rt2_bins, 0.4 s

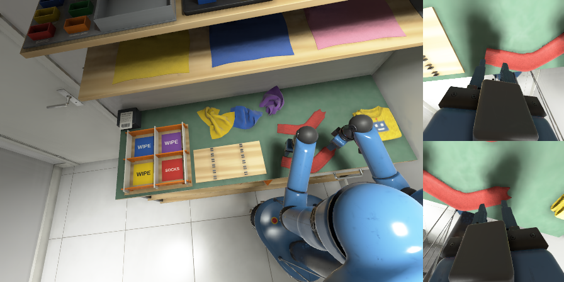R 400 -101 98, 0 0 -100, 53 -85 0, 35. L 386 106 97, 0 0 -100, -32 -95 0, 36. Base. Camera 112 429 1044, 39 6 -92, -11 -99 -11

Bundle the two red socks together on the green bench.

0 128 128 128 128 128 128 160 128 128 128 128 128 128 158 128 115 128
